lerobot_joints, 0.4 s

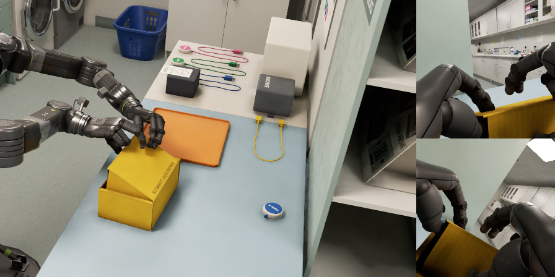R joints 107 20 -107 116 12 -92 111, 565 -10 1002, 71 4 -71, 71 -6 71, 56, tips 15 12 125, 24 82 125, 6 83 125, -10 40 66, -22 39 60. L joints 68 42 -63 104 30 -22 75, 600 32 996, 34 -75 -57, -80 9 -60, 1, tips 8 -39 122, 20 -52 122, 7 -58 124, -11 -43 56, -22 -42 51. Torso joints 222. Base. Camera 926 -1276 1853, -11 85 -52, 97 19 12
{"right_j1.pos": 106.8, "right_j2.pos": 20.1, "right_j3.pos": -107.1, "right_j4.pos": 116.1, "right_j5.pos": 12.0, "right_j6.pos": -91.9, "right_j7.pos": 110.6, "right_grip.pos": 58, "right_thumb_x.pos": 14.9, "right_thumb_y.pos": 11.6, "right_thumb_z.pos": 124.7, "right_index_x.pos": 23.5, "right_index_y.pos": 82.1, "right_index_z.pos": 125.3, "right_middle_x.pos": 6.2, "right_middle_y.pos": 82.7, "right_middle_z.pos": 125.4, "right_ring_x.pos": -9.9, "right_ring_y.pos": 40.2, "right_ring_z.pos": 66.2, "right_little_x.pos": -21.6, "right_little_y.pos": 39.0, "right_little_z.pos": 59.7, "left_j1.pos": 68.1, "left_j2.pos": 42.2, "left_j3.pos": -63.4, "left_j4.pos": 104.1, "left_j5.pos": 30.1, "left_j6.pos": -22.1, "left_j7.pos": 75.1, "left_grip.pos": 1, "left_thumb_x.pos": 7.8, "left_thumb_y.pos": -39.0, "left_thumb_z.pos": 122.4, "left_index_x.pos": 19.9, "left_index_y.pos": -51.6, "left_index_z.pos": 122.2, "left_middle_x.pos": 7.2, "left_middle_y.pos": -58.4, "left_middle_z.pos": 123.9, "left_ring_x.pos": -10.5, "left_ring_y.pos": -43.1, "left_ring_z.pos": 56.2, "left_little_x.pos": -22.0, "left_little_y.pos": -41.5, "left_little_z.pos": 50.9, "t1.pos": 222.5, "forward.pos": 0.0, "left.pos": 0.0, "turn_left.pos": 0.0}

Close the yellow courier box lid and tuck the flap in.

{"right_j1.pos": 107.6, "right_j2.pos": 20.7, "right_j3.pos": -106.0, "right_j4.pos": 118.7, "right_j5.pos": 16.0, "right_j6.pos": -92.0, "right_j7.pos": 110.4, "right_grip.pos": 52, "right_thumb_x.pos": 15.0, "right_thumb_y.pos": 18.5, "right_thumb_z.pos": 124.3, "right_index_x.pos": 23.5, "right_index_y.pos": 82.2, "right_index_z.pos": 125.3, "right_middle_x.pos": 6.2, "right_middle_y.pos": 82.8, "right_middle_z.pos": 125.4, "right_ring_x.pos": -9.9, "right_ring_y.pos": 40.3, "right_ring_z.pos": 65.7, "right_little_x.pos": -21.4, "right_little_y.pos": 38.9, "right_little_z.pos": 59.7, "left_j1.pos": 68.7, "left_j2.pos": 42.8, "left_j3.pos": -64.3, "left_j4.pos": 104.2, "left_j5.pos": 31.3, "left_j6.pos": -22.1, "left_j7.pos": 74.8, "left_grip.pos": 0, "left_thumb_x.pos": 9.8, "left_thumb_y.pos": -44.0, "left_thumb_z.pos": 121.4, "left_index_x.pos": 19.9, "left_index_y.pos": -48.6, "left_index_z.pos": 121.2, "left_middle_x.pos": 7.2, "left_middle_y.pos": -55.4, "left_middle_z.pos": 122.9, "left_ring_x.pos": -9.8, "left_ring_y.pos": -42.5, "left_ring_z.pos": 55.9, "left_little_x.pos": -21.3, "left_little_y.pos": -41.8, "left_little_z.pos": 51.6, "t1.pos": 221.4, "forward.pos": 0.0, "left.pos": 0.0, "turn_left.pos": 0.0}
